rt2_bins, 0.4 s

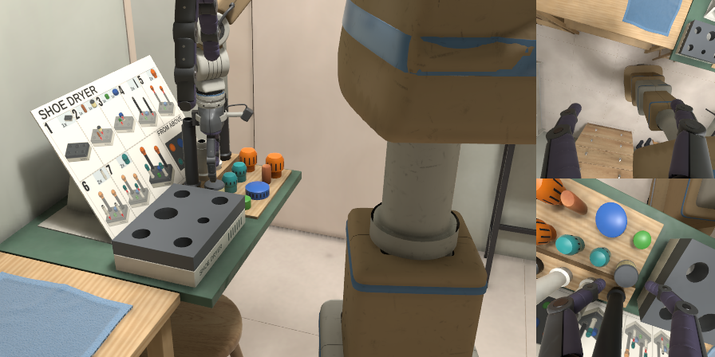R 360 -408 90, 0 0 -100, -7 100 0, 57, tips 0 -37 146, 0 36 147. L 266 222 502, 0 0 -100, 0 -100 0, 126, tips 0 75 146, 0 -74 147. Base. Camera 169 769 666, 5 -89 -45, -100 -6 -1

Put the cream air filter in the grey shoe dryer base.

0 129 128 117 128 128 128 140 128 128 128 128 128 128 128 128 128 128 128 128 0 128 128 128 128 128 128 128 128 128
